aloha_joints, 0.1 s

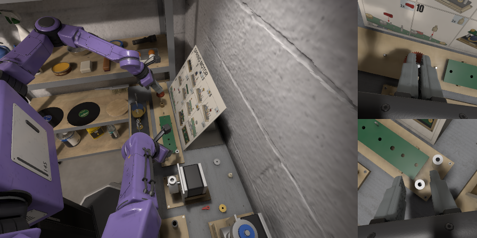R joints 122 41 46 128 52 50 56, 473 -101 95, 44 23 -87, 45 -89 -1, 36. L joints 108 51 66 106 59 65 30, 591 190 134, 47 -11 -88, -23 -97 0, 7. Torso joints 780. Base. Camera 374 -417 721, 29 54 -79, 87 -49 -2
[1.883, 0.884, 1.145, 1.847, 1.033, 1.137, 0.518, 0.08, 2.137, 0.722, 0.801, 2.228, 0.906, 0.869, 0.977, 0.39, 0.780, 0.000, 0.000, 0.000]

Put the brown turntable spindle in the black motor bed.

[1.962, 0.916, 1.159, 1.931, 1.062, 1.209, 0.482, 0.07, 2.138, 0.723, 0.801, 2.229, 0.905, 0.870, 0.978, 0.39, 0.780, 0.000, 0.000, 0.000]
